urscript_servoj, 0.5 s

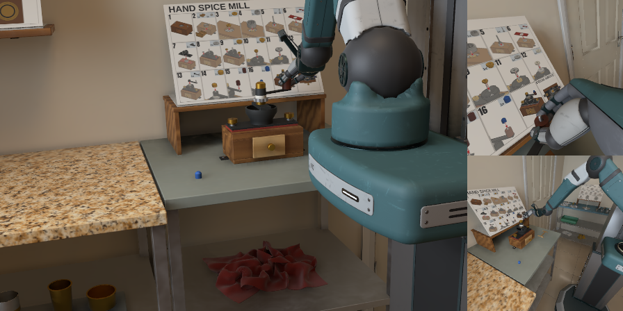R joints 102 42 99 -27 64, -51 -710 1029, 40 -72 -57, -85 -53 7, 16, tips 16 29 124, 20 59 126, 5 62 125. Torso joints 672. Base. Camera 468 748 1273, -23 -93 -28, -97 25 -5
servoj([1.7778, 0.7365, 1.7335, -0.4755, 1.1217])
rq_move(213)
set_thumb([0.016, 0.029, 0.124])
set_index([0.020, 0.059, 0.126])
set_middle([0.005, 0.062, 0.125])
set_torso([0.672])
set_base([0.000, 0.000, 0.0000])

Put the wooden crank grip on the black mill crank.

rq_move(166)
set_thumb([0.016, 0.020, 0.124])
set_index([0.020, 0.073, 0.126])
set_middle([0.005, 0.072, 0.125])
